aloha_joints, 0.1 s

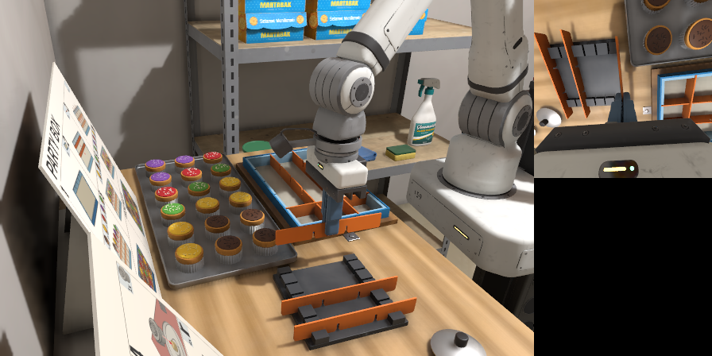R joints -21 21 114 3 45 16, 494 180 856, 0 4 -100, 6 -100 -4, 1. Torso joints 381. Base. Camera 760 723 1250, -25 -85 -46, -96 27 2
[-0.375, 0.361, 1.988, 0.055, 0.781, 0.278, 0.01, 0.381, 0.000, 0.000, 0.000]

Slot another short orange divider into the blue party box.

[-0.231, 0.285, 2.104, 0.132, 0.744, 0.060, 0.00, 0.381, 0.000, 0.000, 0.000]
